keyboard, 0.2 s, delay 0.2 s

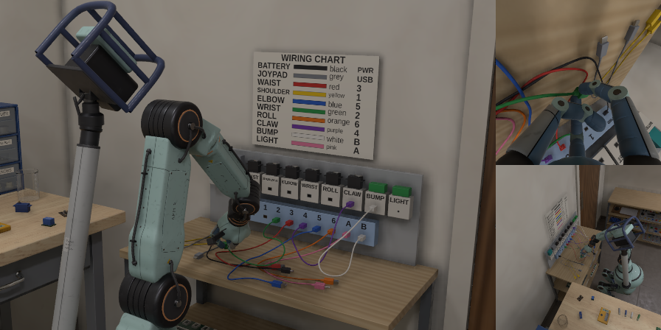R -53 607 1633, -21 76 61, -25 -65 72, 18, tips 0 28 101, 12 2 142, -11 2 142. Base. Camera 652, 0 22 98, 100 -1 0

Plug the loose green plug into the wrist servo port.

> r34 x14
